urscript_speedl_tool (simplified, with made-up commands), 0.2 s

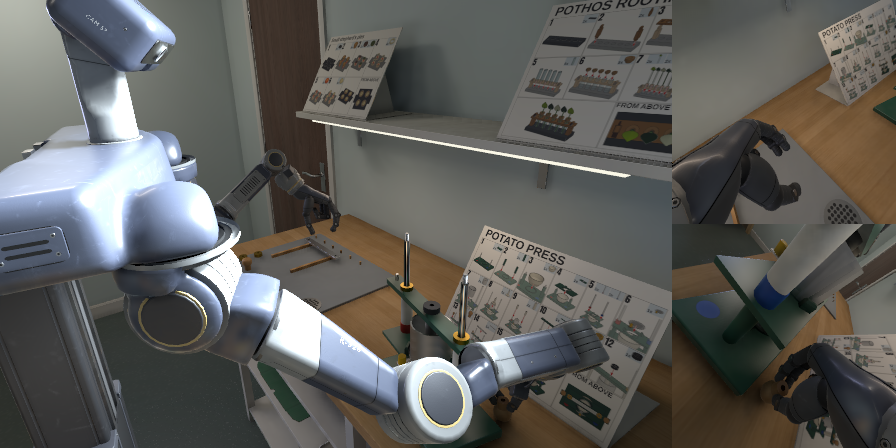R 291 634 630, 11 99 8, -57 0 82, 14, tips 15 34 124, 24 63 126, 6 61 125, -10 40 64, -21 39 57. L -65 455 1129, 9 94 -33, -96 0 -27, 46, tips 15 -16 124, 23 -77 125, 6 -78 126, -10 -40 66, -21 -39 59. Base. Camera 675, -2 37 93, 100 6 0

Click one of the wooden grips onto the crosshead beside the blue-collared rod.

right: speedl(in_tool([-0.005, -0.002, -0.025, 0.00, 0.00, 0.00]), a=5)
right: rq_move(255)
right: set_thumb([0.000, 0.000, 0.000])
right: set_index([0.000, -0.006, 0.000])
right: set_middle([0.000, 0.000, 0.000])
right: set_ring([0.000, 0.000, -0.012])
right: set_little([0.003, 0.000, -0.012])
left: speedl(in_tool([0.000, 0.000, 0.000, 0.00, 0.00, 0.00]), a=5)
left: rq_move(132)
left: set_thumb([0.000, 0.000, 0.000])
left: set_index([0.000, 0.000, 0.000])
left: set_middle([0.000, 0.000, 0.000])
left: set_ring([0.000, 0.000, 0.000])
left: set_little([0.000, 0.000, 0.000])
set_base([0.000, 0.000, 0.00])
